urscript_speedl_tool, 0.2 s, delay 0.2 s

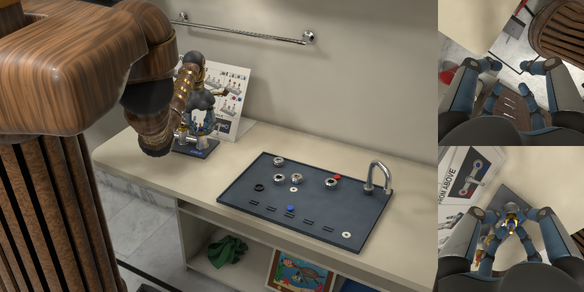R -135 972 1637, 0 100 0, -59 0 -81, 38, tips 0 -29 179, 29 0 178, 0 29 179, -29 0 179. L -534 791 1472, 0 100 0, 77 0 -63, 60, tips 0 40 179, 39 0 179, 0 -40 179, -40 0 179. Base. Camera 1067, -3 54 84, 100 6 0

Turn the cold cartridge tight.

speedl(in_tool([0.000, 0.000, 0.000, 0.00, 0.00, 0.00]), a=5) # right
rq_move(215) # right
set_thumb([0.000, 0.026, 0.002]) # right
set_index([-0.020, 0.000, 0.000]) # right
set_middle([0.000, -0.025, 0.000]) # right
set_ring([0.017, 0.000, 0.001]) # right
speedl(in_tool([0.000, 0.000, 0.000, 0.00, 0.00, 0.00]), a=5) # left
rq_move(177) # left
set_thumb([0.000, 0.000, 0.000]) # left
set_index([0.000, 0.000, 0.000]) # left
set_middle([0.000, 0.000, 0.000]) # left
set_ring([0.000, 0.000, 0.000]) # left
set_base([0.000, 0.000, 0.00])
